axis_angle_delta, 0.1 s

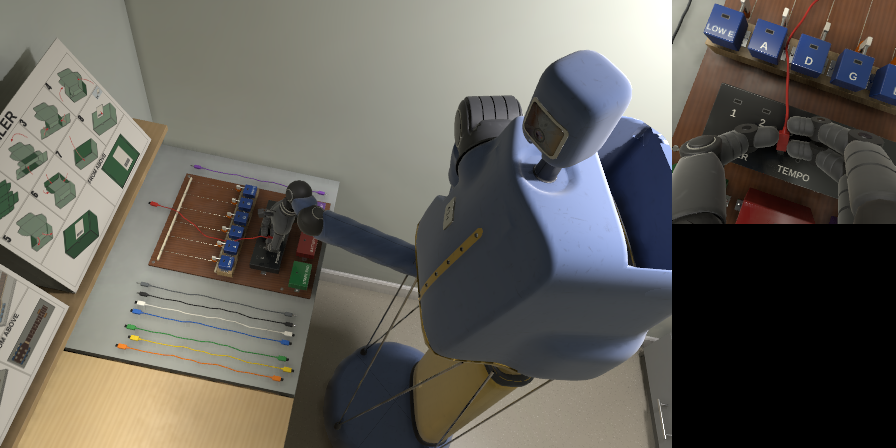R 551 -327 47, 32 4 -94, 12 -99 0, 9, tips 0 -17 159, 15 13 160, -15 15 159. Base. Camera 493 589 1557, -9 -55 -83, -99 -2 12

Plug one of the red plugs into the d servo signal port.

position: 0.0 0.0 0.0; rotation: 0.40 -0.91 0.10 0.1; gripper: 0.0; thumb: 0.0 0.6 -0.3; index: 0.0 -0.2 -0.2; middle: 0.0 -0.3 0.0
base: 0.0 0.0 0.0
